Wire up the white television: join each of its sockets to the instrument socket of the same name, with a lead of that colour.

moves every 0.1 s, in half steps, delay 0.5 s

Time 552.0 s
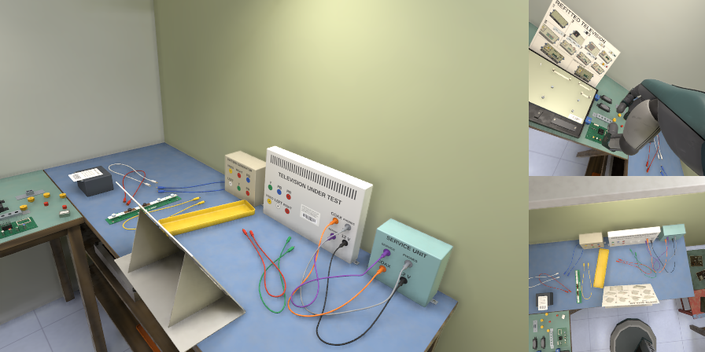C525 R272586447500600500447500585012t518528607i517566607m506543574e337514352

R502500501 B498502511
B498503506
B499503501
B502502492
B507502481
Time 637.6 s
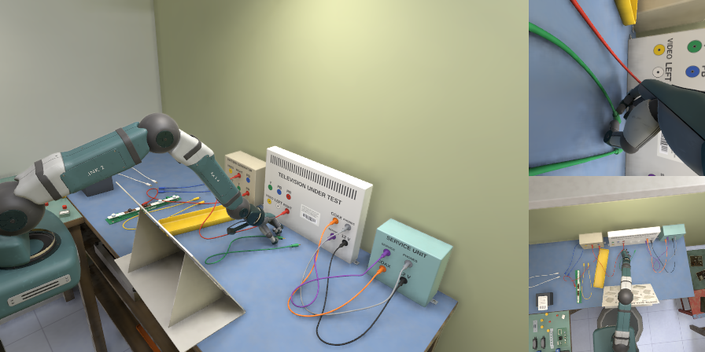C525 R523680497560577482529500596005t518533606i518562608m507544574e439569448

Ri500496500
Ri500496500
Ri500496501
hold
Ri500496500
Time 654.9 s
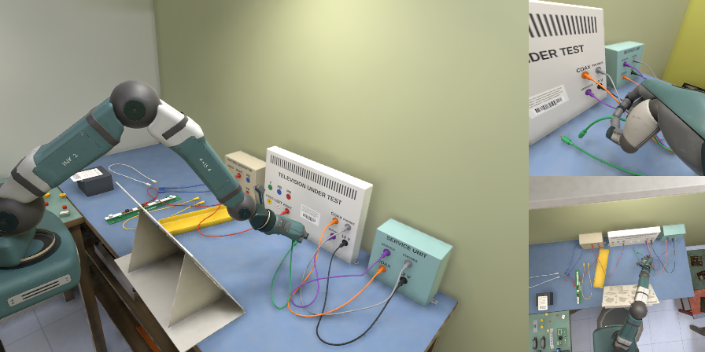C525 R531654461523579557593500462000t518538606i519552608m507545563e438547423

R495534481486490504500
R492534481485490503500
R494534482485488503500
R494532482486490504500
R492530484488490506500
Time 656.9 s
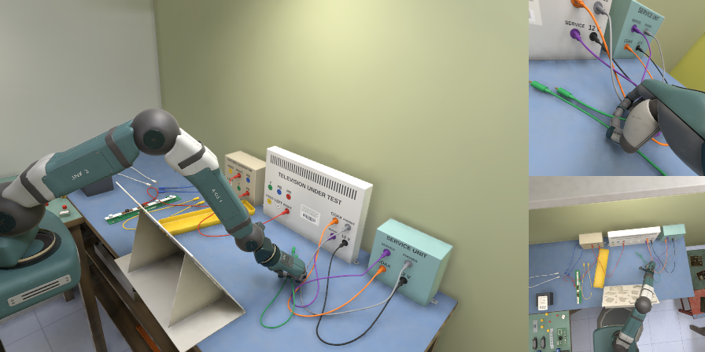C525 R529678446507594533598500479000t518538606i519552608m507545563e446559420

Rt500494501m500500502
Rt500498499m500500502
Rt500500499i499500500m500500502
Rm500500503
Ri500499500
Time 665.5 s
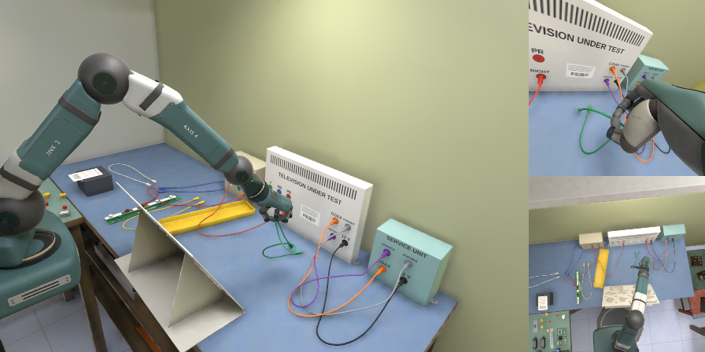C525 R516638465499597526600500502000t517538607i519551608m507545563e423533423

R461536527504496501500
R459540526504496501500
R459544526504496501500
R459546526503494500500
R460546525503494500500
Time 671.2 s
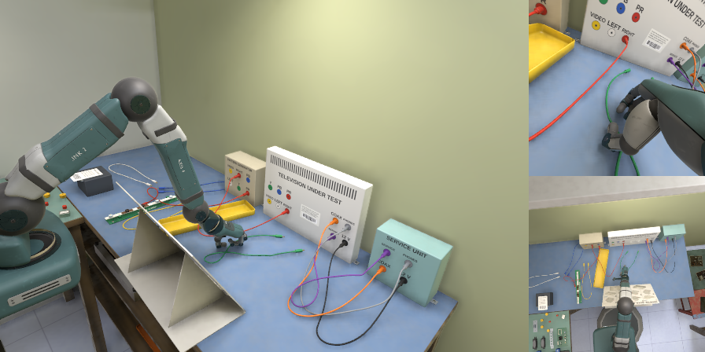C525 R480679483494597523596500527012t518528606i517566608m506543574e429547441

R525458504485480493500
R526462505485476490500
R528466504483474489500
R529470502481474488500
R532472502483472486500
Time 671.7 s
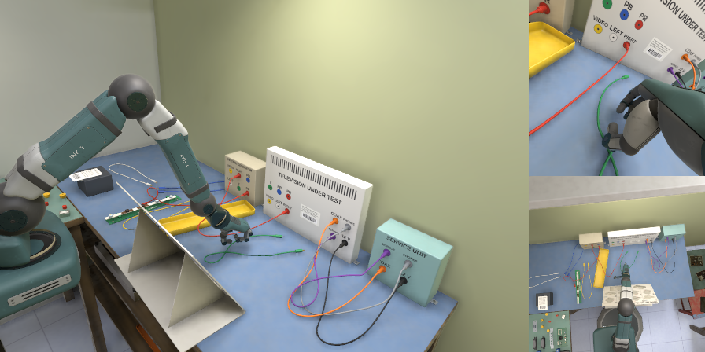C525 R486673483495599514593500537012t518528606i517566608m506543574e427544439

R530474504483472486500
R529476502483474486500
R526478503486478489500
R519484502489484491500
hold
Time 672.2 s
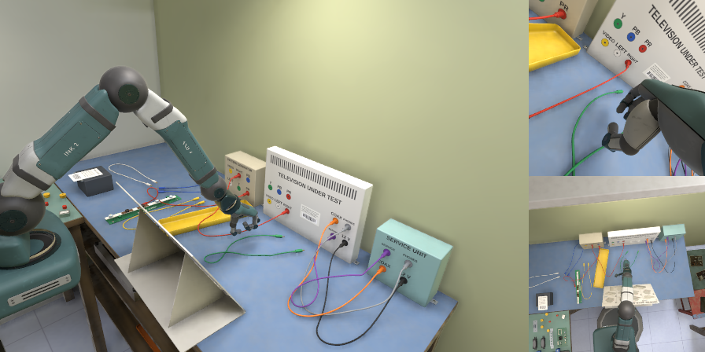C525 R494664483504600497582499558012t518528606i517566608m506543574e426541437

hold
R500500500500500500500
hold
R511502506497496498500
R529508515495490493500
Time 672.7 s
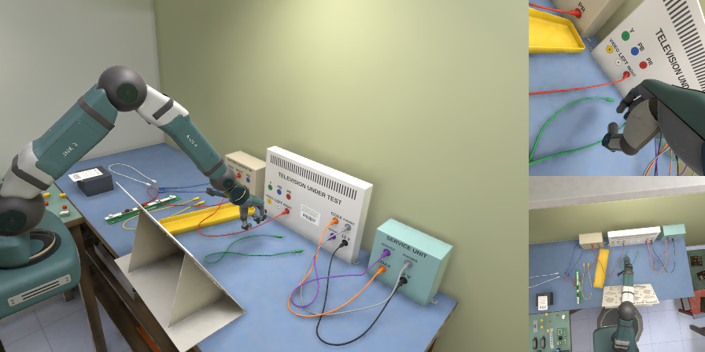C525 R501658484515598486568500573012t518528606i517566608m506543574e426540436

R544516525491484488500
R555518531490480484500
R558518533489478481500
R558518533489478481500
R556524532489480481500
R552534528491482483500
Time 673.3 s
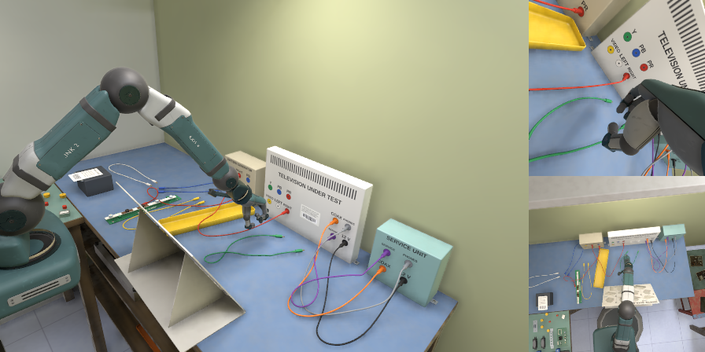C525 R505659486520597484564500577012t518528606i517566608m506543574e429545438

R541544522491484485500
R528552517493490489500
R515544510498494493500
R506522505
hold
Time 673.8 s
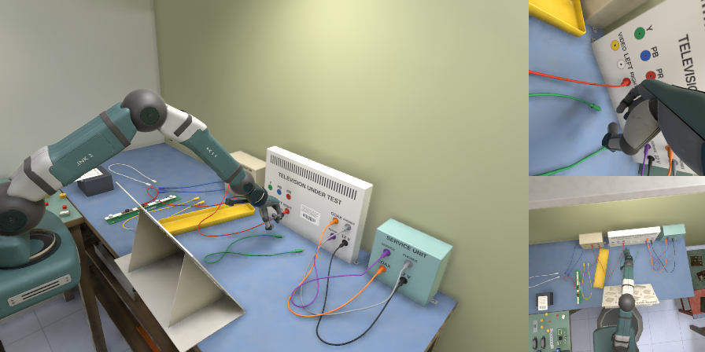C525 R522665494538590480548499588012t518528606i517566608m506543574e436558444

R500498500500500500500
hold
hold
R485506506500498500500
R473514515500496500500
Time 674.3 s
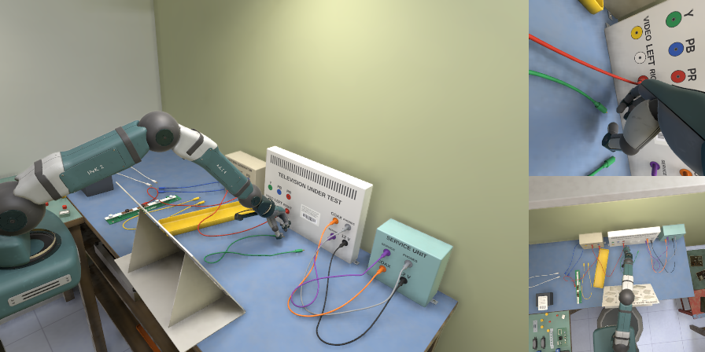C525 R528675497546587479541500591012t518528606i517566608m506543574e440567446

R474520513500496500500
R479524511
R486524504
R496520502
R501510498
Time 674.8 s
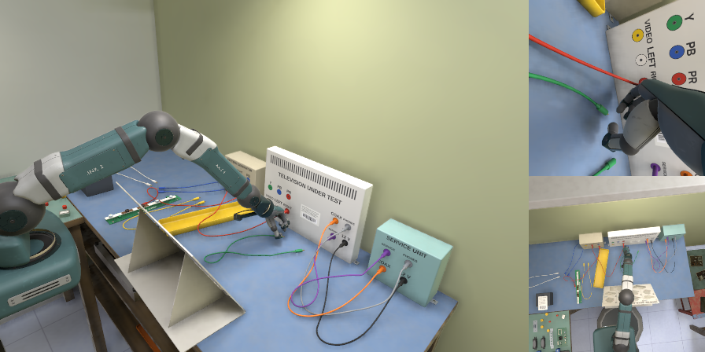C525 R525676498546587480540500591012t518528606i517566608m506543574e439567447

hold
hold
R502500494t500505500i501495500
R500500490
R500500487i501495500
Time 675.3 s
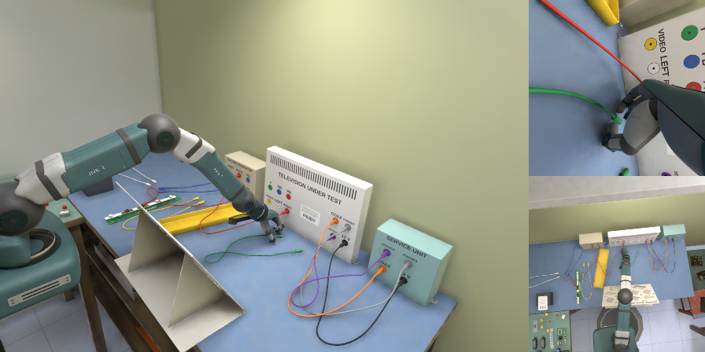C525 R522680500546587481539500592012t518528606i517566608m506543574e439569449

R500500487i500495500
R499500489500502500500t500501500i500495500
R500500490t500502500i500495500
R501500493t500503500i501495500
Rt500502500i500499500
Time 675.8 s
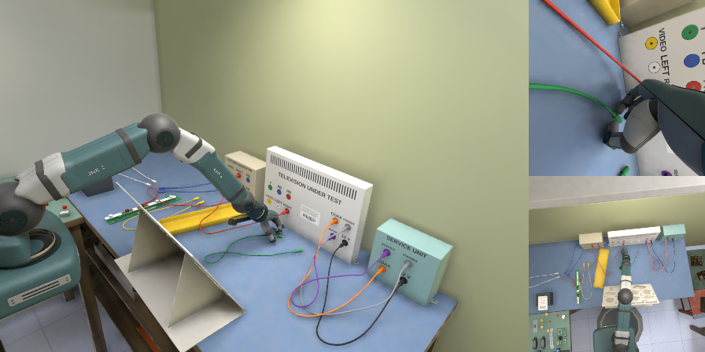C525 R522680499546587481539500592006t518532606i518562608m506543574e439569448

R500500500498496496500t500499500i500500499
R500502500496492492500m500500499
R499502502496490489500
R500500503496492489500t500501500i500499500
R502502501t500501500i500498500m500500499
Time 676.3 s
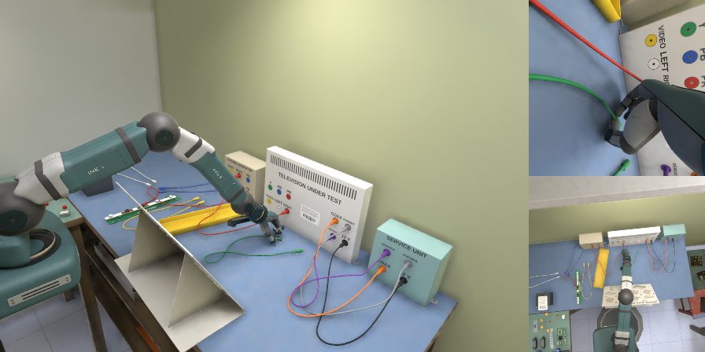C525 R522680497546587480540500592001t517534607i519557609m506543574e439568447

R500506500498498499500
hold
hold
Rt501503499i501496499
Rt501507497i501493497m500500498
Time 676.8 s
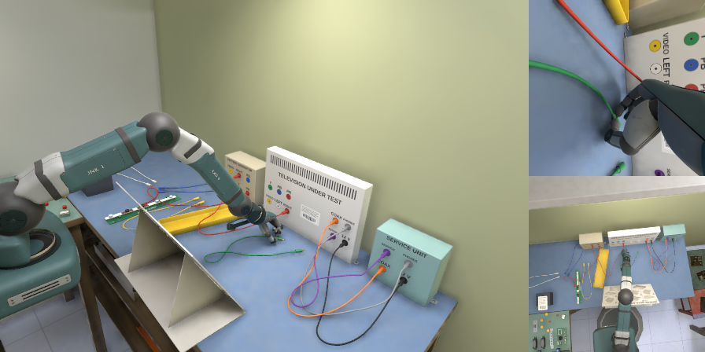C525 R522680497554582481534500594002t517534606i519557608m506543573e439568448

Rt501511494i502489494m500500497
R498504499t501512494i502489494m500500497
R498490499m500500497
R500474497m500500497
R494454495497498500500t501510495i502490494m500500497
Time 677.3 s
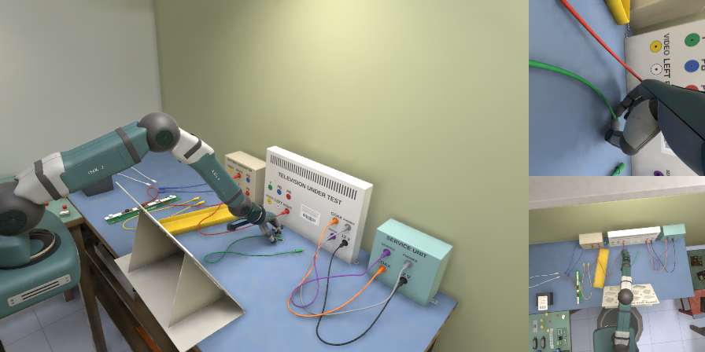C525 R522680498554582481533500594000t518534606i519556608m506543572e439568448

R486442489493494499500t501507497i501493496m500500497
R474444482486488499500t501505498i500494497m500500497
R462450477480482500500
R446458488477476500500t501506497m500501498
R435462505477472500500t500508496i501492495
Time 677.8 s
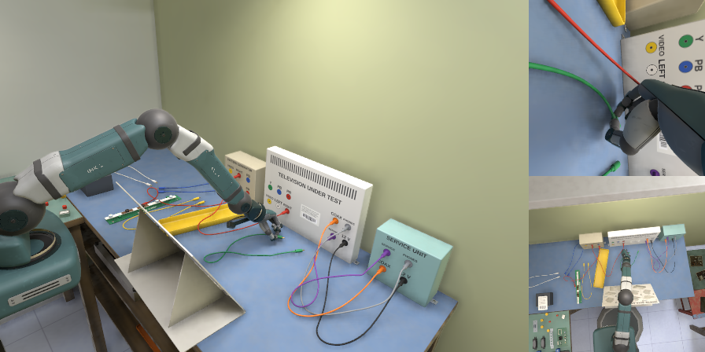C525 R522675497554582480533501594000t517535606i520555608m506543567e438564447

R424470529480470500500t501509496i502491495m500501499
R416476548484470500500t501510495i502490494
R413478556486468499500t501511494i502489493
R412478560486468499500t501512493i501488492
R414482564486468499500
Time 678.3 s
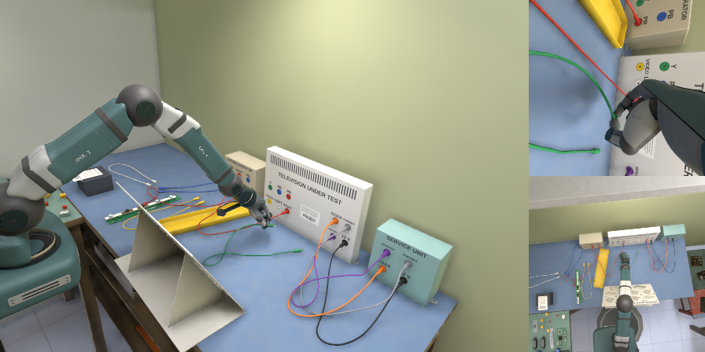C525 R510662494559577477515518597000t518534607i519556609m506544563e429548444

R416488571486466499500
R419496576487466497500
R422500579490466497500t502508496i498492495
R424502580490466497500t502507497i497493496
R426504581487466497500t502506497i497494496
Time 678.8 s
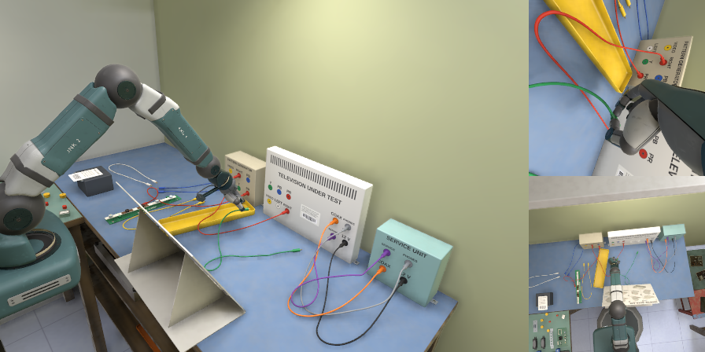C525 R487655509566573485486531594000t517535606i522555609m506545563e417541448

R434506583487468497500
R445508586488468496500
R467510591487468494500t501506497i501495497
R487514594485468493500t500505498i501495498
R500526587487472494500t499502502i499500502m500499511
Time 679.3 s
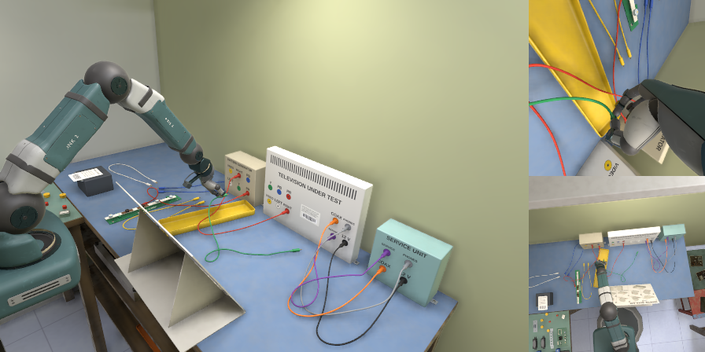C525 R466655531571570499458543580000t517535607i519555609m506545563e408542457

R509534576488478496500
R518538560492488497500t500503501i500500501
R527536547t501502499i501497499
R525524530t501504497i501494497m500500497
R511510511t500501498i500497498
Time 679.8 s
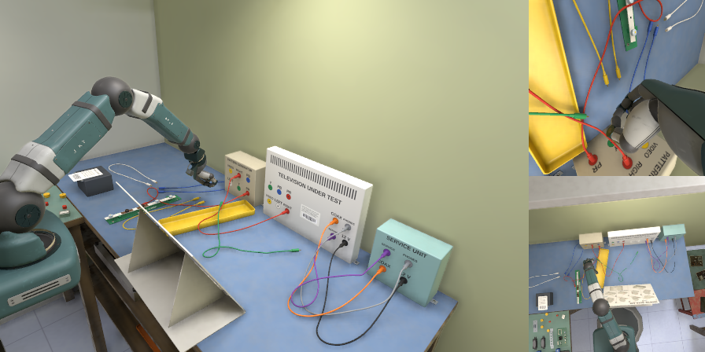C525 R460659555573567511440555558000t518539605i519550606m506544565e406557470

Rt500502499
Rm500500497
R495496496500500500500t500502499i500499499m500500498
R481486488500498500500t500499500i500503500m500500501
R466476478t500495500i499508500
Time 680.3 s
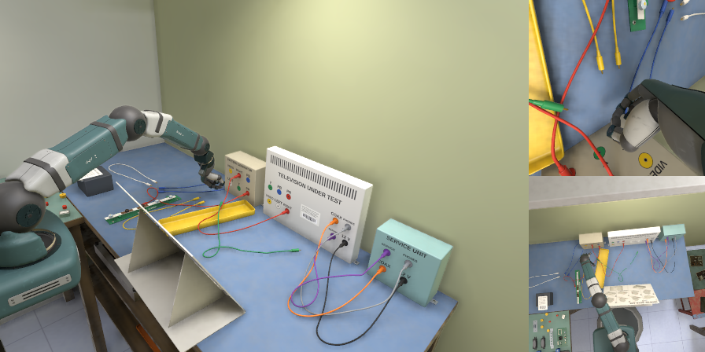C525 R465667566573567512438558553000t518540606i519550608m506543571e410573477

R458468472500498500500t500494501i499509501m500500502
R461468469500502503500t500495500i499507500m500500502
R469470465502512507500m500500502
R479474465504522511500m500500502
R484478465504528514500m500500502
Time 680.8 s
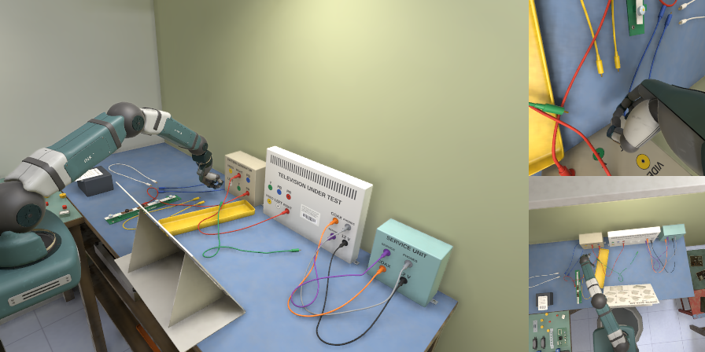C525 R461664563573567513438558553000t517538606i519554607m507543570e408567475

R487480464506532515500
R489478463506534515500
R491480463506534515500
R498486468507534513500
R502492471507534513500
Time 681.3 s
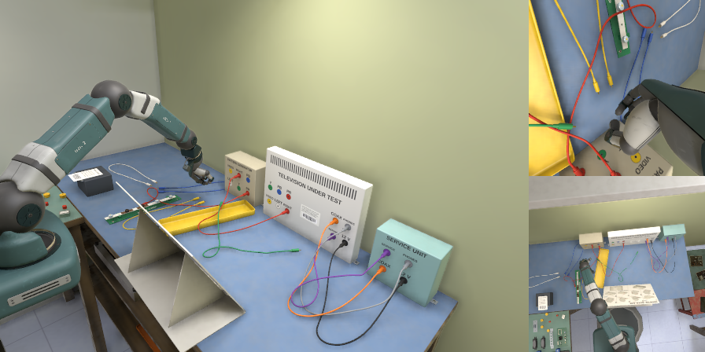C525 R453656554569572506441551563004t517533606i518561607m507543573e404553469

R508496473507534513500
R510498475509534512500
R511500476509532512500
R511500476509532512500
R511500476510534513500
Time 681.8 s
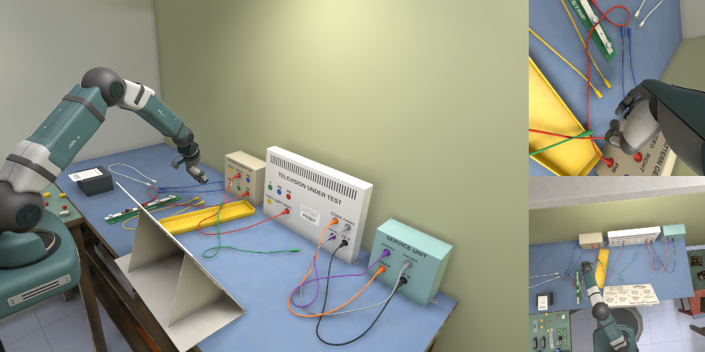C525 R451653544558581491458539582004t517533606i518561608m507543574e403545463

R511500476510534513500
R511502476509532512500
R511500476509532512500
R511500476510534513500
R511500476510534513500
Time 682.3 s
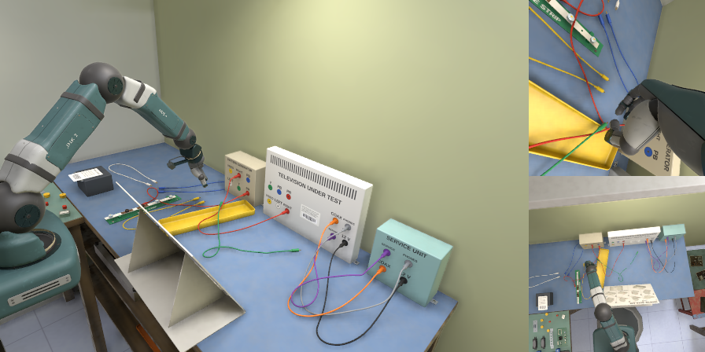C525 R453653537543588482483527595004t517533606i518561608m507543574e404542460

R511502473509532512500
R511500476510532513500
R510500475511532511500
R511500476511532511500
R511500476510532513500
